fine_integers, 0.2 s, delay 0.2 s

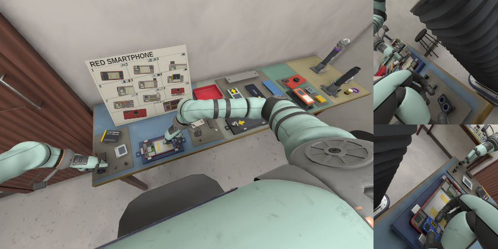R 351 -73 22, -2 -14 -99, 1 99 -14, 11, tips 14 23 91, 14 56 92, 5 38 53. L 334 247 25, -1 0 -100, 16 99 0, 21, tips 13 -16 91, 14 -63 92, 5 -36 62. Base. Head -20 54. Camera 92 -24 585, 49 -20 -85, -34 -94 2
35091,-7271,2162,-143,-31168,2184,1108,1408,2326,9072,1447,5635,9173,520,3752,5292,33427,24707,2469,-2501,-31210,23,2116,1325,-1583,9075,1350,-6288,9151,526,-3630,6236,0,0,0,-3510,9507

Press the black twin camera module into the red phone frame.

35014,-7360,2020,-143,-31166,2193,0,1447,2827,8880,1490,5196,9018,519,3763,5331,33147,24689,1132,-2366,-31234,-96,2143,1324,-1563,9074,1405,-6227,9128,527,-3631,6248,-8,-8,0,-3505,9503
